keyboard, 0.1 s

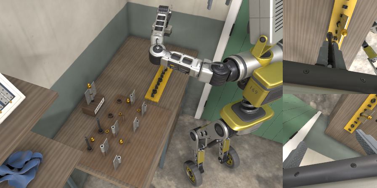R 420 605 1158, 0 100 0, -92 0 -40, 110. L 123 844 1141, 0 100 -1, 93 0 -37, 9. Base. Camera 1082, 0 76 65, 100 0 0

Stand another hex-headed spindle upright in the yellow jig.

L> d19 r2 w21 x9
